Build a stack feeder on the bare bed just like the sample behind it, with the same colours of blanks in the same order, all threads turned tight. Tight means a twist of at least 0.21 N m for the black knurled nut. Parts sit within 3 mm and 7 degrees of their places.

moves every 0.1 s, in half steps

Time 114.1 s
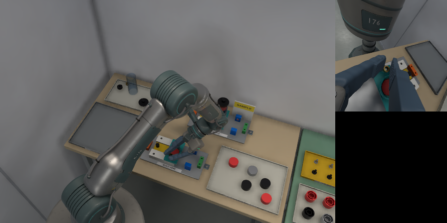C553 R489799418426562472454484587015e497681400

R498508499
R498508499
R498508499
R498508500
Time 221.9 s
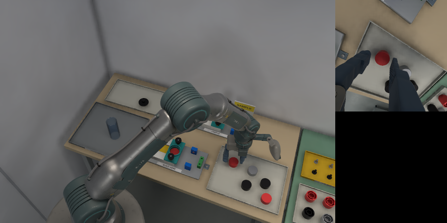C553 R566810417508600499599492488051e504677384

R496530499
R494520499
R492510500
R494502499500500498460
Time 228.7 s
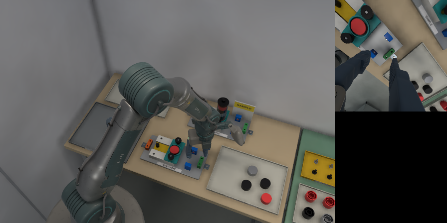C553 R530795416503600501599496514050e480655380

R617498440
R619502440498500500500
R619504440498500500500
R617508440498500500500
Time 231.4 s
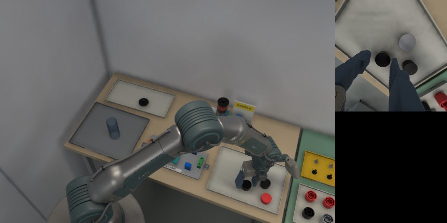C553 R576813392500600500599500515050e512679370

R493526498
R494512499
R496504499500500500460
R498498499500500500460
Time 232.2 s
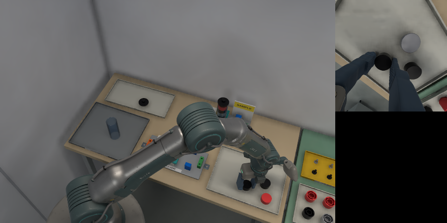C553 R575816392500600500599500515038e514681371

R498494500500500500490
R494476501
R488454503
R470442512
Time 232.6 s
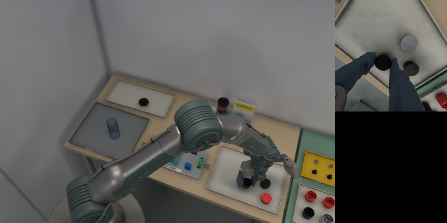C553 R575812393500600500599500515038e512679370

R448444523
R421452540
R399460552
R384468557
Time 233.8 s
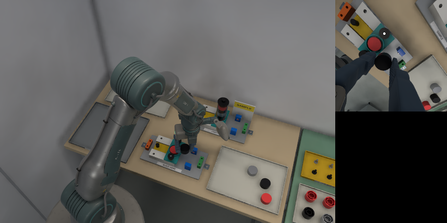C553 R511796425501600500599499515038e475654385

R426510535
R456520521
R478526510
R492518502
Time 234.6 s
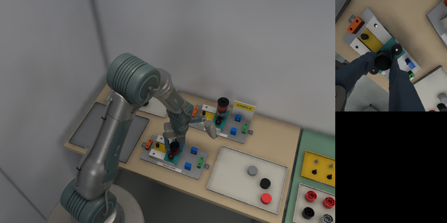C553 R503801429500600500599500514038e471655390

R502500500
hold
hold
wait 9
R498496499
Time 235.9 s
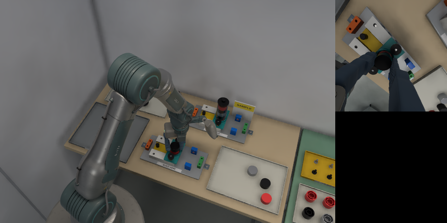C553 R503801429500600500599500515038e472656390

hold
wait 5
R499500496
R499504496
R499508496
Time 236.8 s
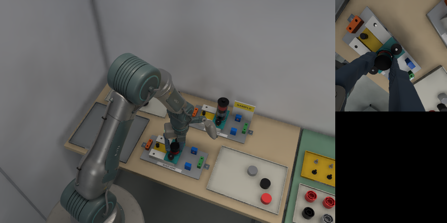C553 R503802429500600500599500515038e472656390

R500508498
R500508498
R498508499
R498506499
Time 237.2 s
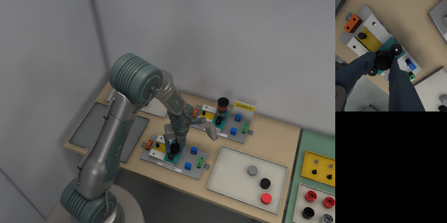C553 R503803429499600500599501514038e473657391

R498498499
hold
hold
hold
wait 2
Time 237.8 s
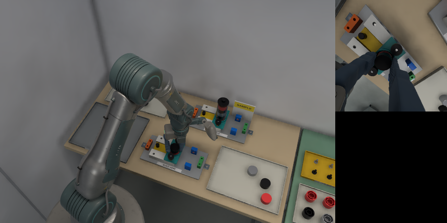C553 R503803429500600500599500514038e473657391

R500498498502500500510
R500498498502500500507
hold
hold
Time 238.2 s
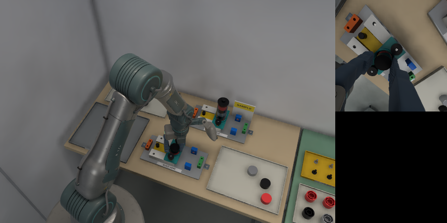C553 R503803429500600501599500514045e473657391

hold
hold
R498496499
R500492500
R502482500
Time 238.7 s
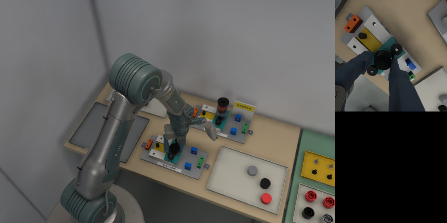C553 R503803429500600501599500514045e473656391

R504466499
R517462494
R540468488
R571480480498500500505
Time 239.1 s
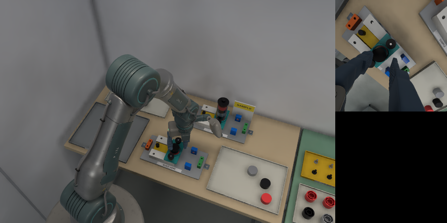C553 R509796427500600501599500515046e472654387

R601490473
R620496468
R630500466
R632502466
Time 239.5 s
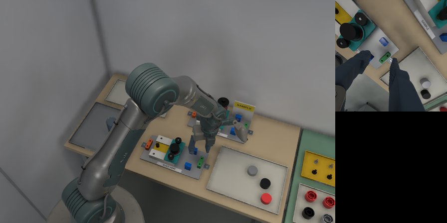C553 R533796421499600500599501515051e483658383

R634504465
R634506465
R634510467
R632514467
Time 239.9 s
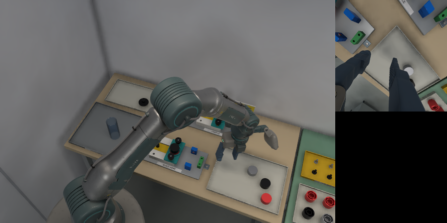C553 R560798414499600500599501515051e498668380

R628518468
R614522470
R593530477
R562536485
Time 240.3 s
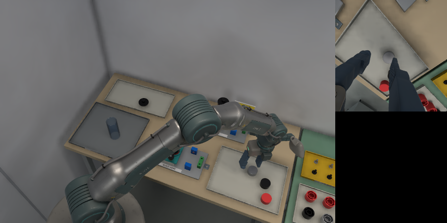C553 R582803409499600500599501515050e511681377

R531538492
R510528498
R500514500
hold
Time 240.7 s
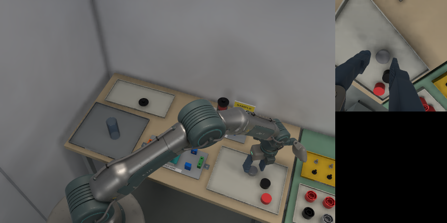C553 R585809408500600500599500515051e515687378

R496498501
hold
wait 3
R496496501
hold
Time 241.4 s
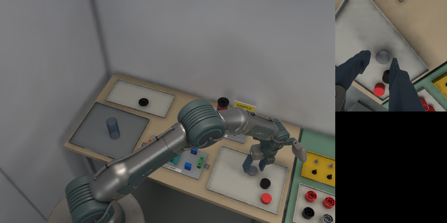C553 R585809408500600500599500515051e515687378

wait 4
R498496499
hold
hold
R496514499
R494530499
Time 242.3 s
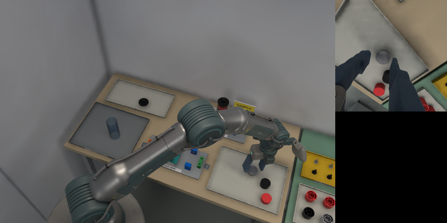C553 R585809408500600500599500515050e515688378

R493536498
R493526498
R493512498
R496502499502500500460
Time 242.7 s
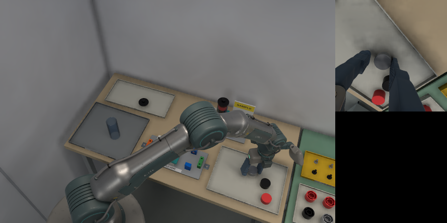C553 R584816408500600500599500515051e516691379

R498496500502500500460
R498496499500500500460
R498498499500500498490
R496494501500500498490
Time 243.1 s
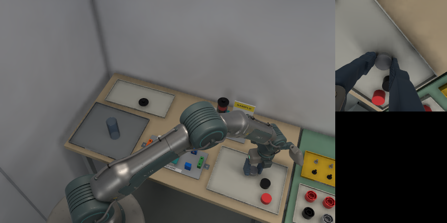C553 R584816408500600500599500514038e516690378

R494474501500500500490
R490450502
R470434505
R443432512
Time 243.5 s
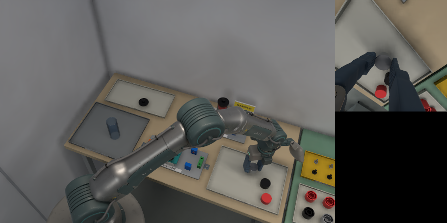C553 R582808409500600500599500514038e513684378

R411440522
R387448528
R372458532
R366464531
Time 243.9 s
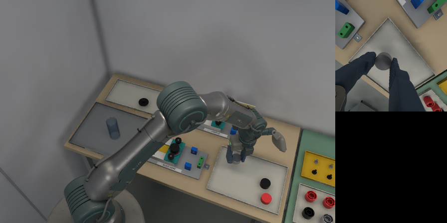C553 R565799413501600500599499514038e499669379

R364472532
R362476532
R362478534
R362480534
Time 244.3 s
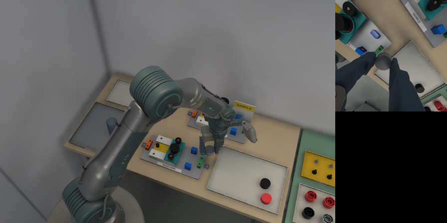C553 R535793421501600500599499514038e484658382

R366484533
R372490532
R391498527
R415506521
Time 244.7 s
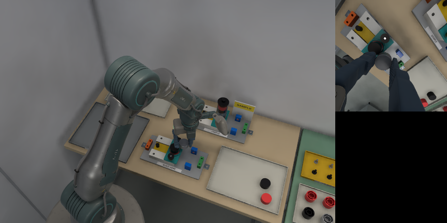C553 R510791427501600500599499514038e470652384

R448518513
R475524506
R492518500
R498506499
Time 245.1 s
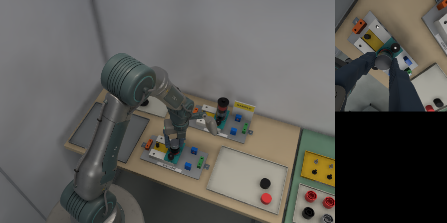C553 R503796429500600500599500515038e469653387

hold
hold
hold
hold
hold
R500498498
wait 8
R500500498
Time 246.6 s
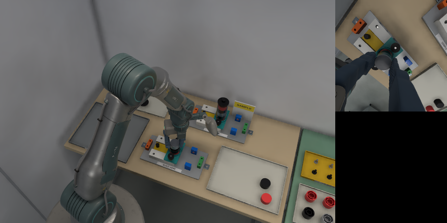C553 R503796429500600500599500515038e469653387

R499504496
R499506496
R499506496
R500508498
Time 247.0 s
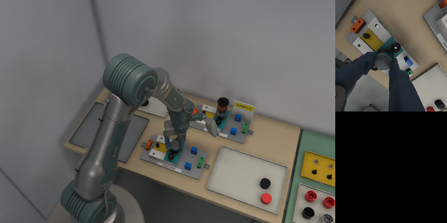C553 R503797429500600500599500515038e470653388

R500508498
R498506499
R498498499
hold
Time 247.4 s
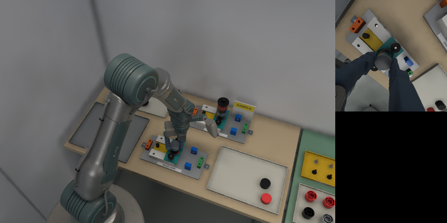C553 R503798429500600501599500514038e470654388

hold
hold
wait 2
R498498499500500500510
R498498499500500500507
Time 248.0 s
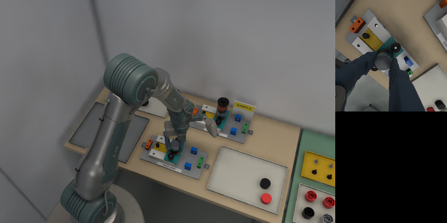C553 R503798429500600501599500515041e470654388

hold
hold
R500496500
R502492500
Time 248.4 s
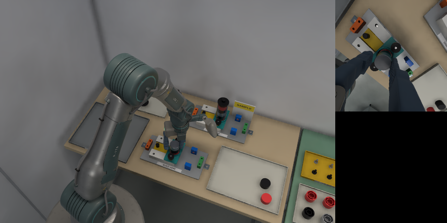C553 R503798429500600500599500515046e470654388

R502482500
R503468497
R513464493
R532470486
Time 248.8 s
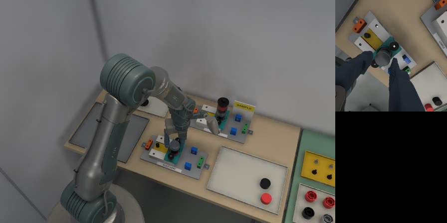C553 R504794429500600501599500515046e468651385

R556482478
R581490470
R600496461500500500504
R613500456
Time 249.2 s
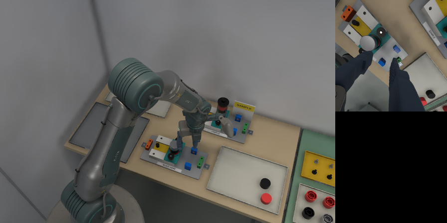C553 R520791423499600501599500515046e475653381

R617502455
R619504454
R617508455
R617510455
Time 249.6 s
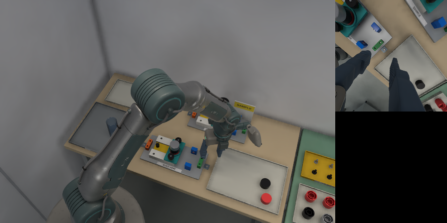C553 R544792414499600501599501515050e488659378

R617510457
R617510457
R617514455
R617516455
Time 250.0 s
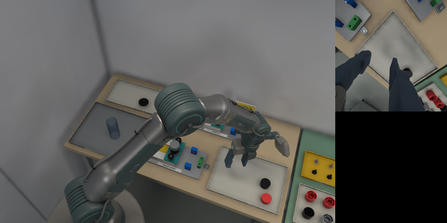C553 R568795405499600501599501515050e502669374

R613520458
R608526461
R592534465
R571540472
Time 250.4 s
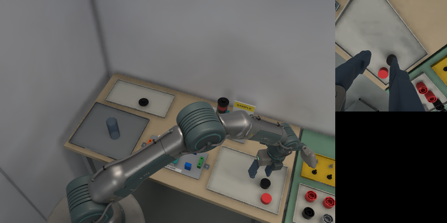C553 R590800396499600500599501515050e515683370

R543542483
R519540493
R504528499
R498512500
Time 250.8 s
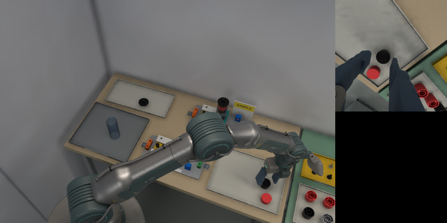C553 R596808394499600500599501515050e520691370

hold
hold
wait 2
R496496501
hold
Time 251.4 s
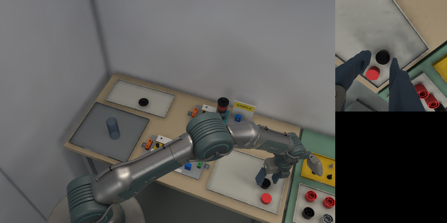C553 R596809394500600500599500515050e520691370

R496496501
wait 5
R496514499
R495530497
R493536498
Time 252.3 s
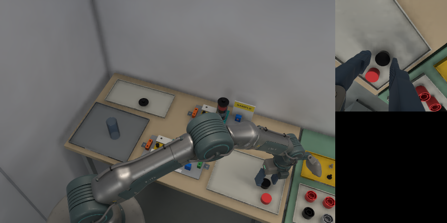C553 R595812394500600500599500515050e521693370

R493526498
R494512499
R494502499500500500460
R496496501500500500460
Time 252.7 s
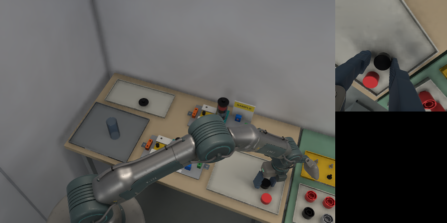C553 R595816394500600500599500515047e521695370

R498496499500500500460
R498496499500500498490
R498494499500500498490
R496476501500500500490
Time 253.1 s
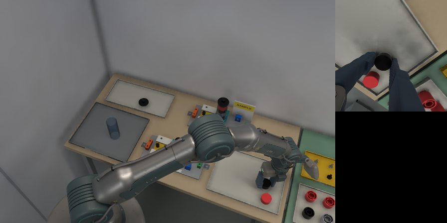C553 R595816394500600500599500515038e521694370

R492454502
R479436507
R458430514
R432434525
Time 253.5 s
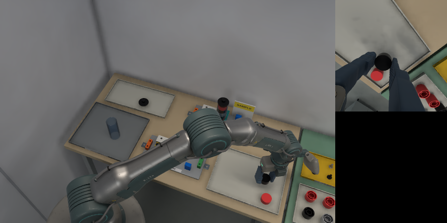C553 R591805396500600500599500515038e516686370

R409442533
R392452539
R384458541
R381466542
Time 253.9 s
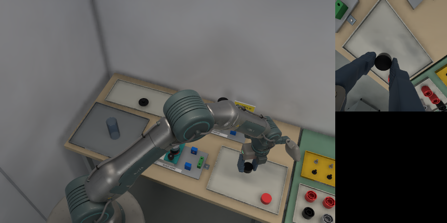C553 R572795403501600500599499515038e503670373

R379470544
R379472544
R379474544
R379478544
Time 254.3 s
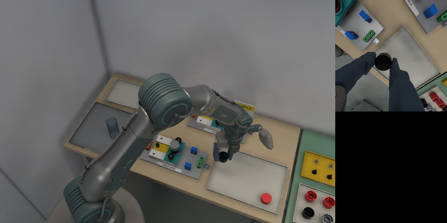C553 R548790412501600500599499515038e489659376

R379480544
R379480544
R379482544
R382488541
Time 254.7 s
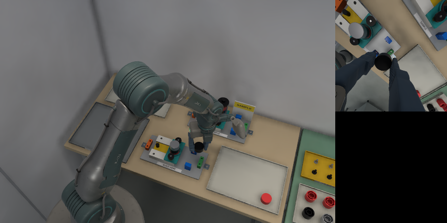C553 R527787420501600500599499514038e475652379

R390492539
R409500533
R431508527
R456518515
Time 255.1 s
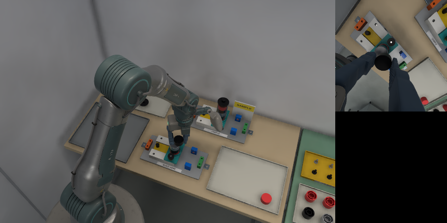C553 R507786428501600500599499515038e466649382

R479522507
R494516501500500500500
R498506499
hold
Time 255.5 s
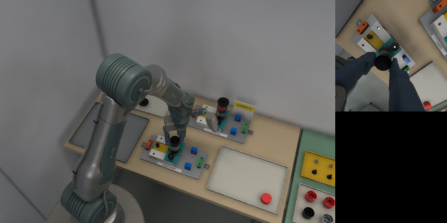C553 R503790429500600500599500515038e466650384

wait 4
R500498498
hold
hold
R500498498
hold
hold
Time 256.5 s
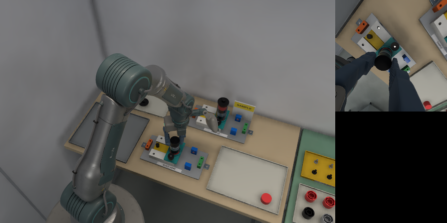C553 R503790429500600500599500515038e467650384

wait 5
R498500499
R499504496502500500500
R499506496
R499508496
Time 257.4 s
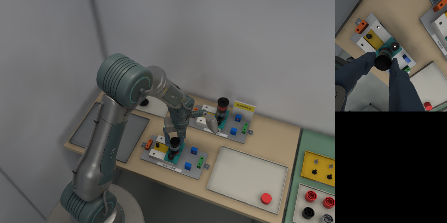C553 R503792429500600501599500515038e467650384

R498508499
R498508499
R498498499
hold
hold
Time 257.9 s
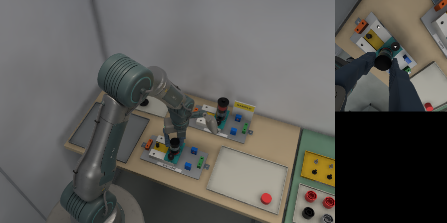C553 R503792429500600501599500515038e467651385

hold
R500498500
hold
R500498500500500500510
R498498499500500500507
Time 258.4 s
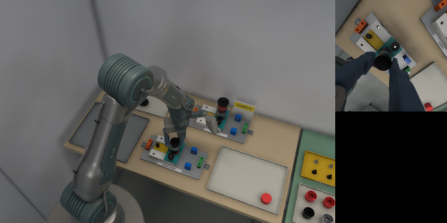C553 R503792429500600501599500515047e468651385

hold
hold
hold
R500496500
R502492500
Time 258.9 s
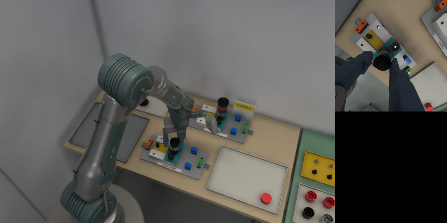C553 R503792429500600501599500515045e467651385

R503480497
R503466495
R516464490
R534472479500498500505
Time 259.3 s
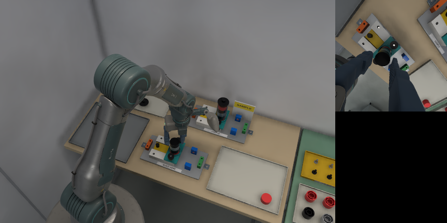C553 R505787428500600501599500515045e466649382

R561484464500496500500
R585494452500494500500
R604500444500492500500
R610506438500492500500
